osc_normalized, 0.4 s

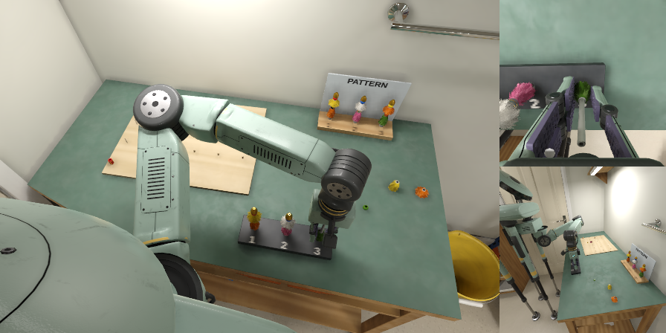R 489 -237 59, 0 0 -100, 1 -100 0, 21. Base. Camera 178 -151 738, 56 15 -82, 22 -97 -2

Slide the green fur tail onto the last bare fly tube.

[0.000, -0.001, -0.002, 0.000, 0.000, 0.000, 0.41, 0.000, 0.000, 0.000]
